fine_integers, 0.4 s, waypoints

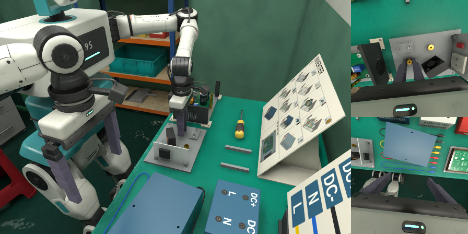R 356 -277 208, 0 0 -100, 0 -100 0, 128. L 394 127 27, 0 0 -100, 6 -100 0, 19. Base. Camera 647 -531 579, -32 76 -57, 93 37 -3
35624,-27673,20784,-31404,7,0,12800,39436,12706,2674,-31387,-948,-5,1914,0,0,0

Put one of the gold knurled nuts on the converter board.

35626,-27657,20762,-31404,8,0,12800,39433,12703,3271,-31397,-948,-10,935,2,1,0
